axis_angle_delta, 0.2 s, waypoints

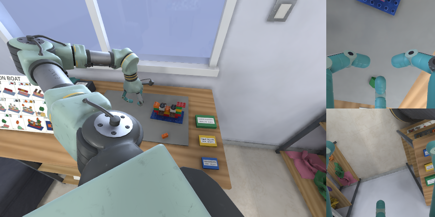R 425 -153 383, 0 0 -100, 0 100 0, 142, tips 0 -82 147, 71 41 147, -71 41 147. L 206 594 122, 1 -1 -100, 12 -99 1, 35, tips 0 26 132, 22 -13 133, -22 -13 132. Base. Head 59 46. Camera 65 71 612, 35 60 -72, 86 -51 0

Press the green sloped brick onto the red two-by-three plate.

right position: 0.0 0.0 0.0; index: 0.0 0.0 0.0
left position: -5.6 3.5 -1.7; rotation: 0.01 0.03 1.00 15.5; gripper: 3.6; thumb: 0.0 0.1 0.0; index: 0.0 0.0 0.0; middle: 0.0 0.0 0.0
base: 0.0 0.0 0.0
